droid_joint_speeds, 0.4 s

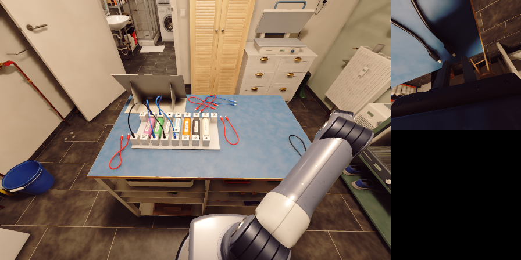R joints 46 70 37 -16 96 146, 403 -448 49, -46 9 -88, -19 -98 0, 25. Torso joints 517. Base. Camera 21 153 692, 68 1 -74, 2 -100 0

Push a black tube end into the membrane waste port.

[0.00, 0.01, 0.00, 0.00, -0.01, 0.00, 0.77, 0.000, 0.000, 0.000, 0.000]
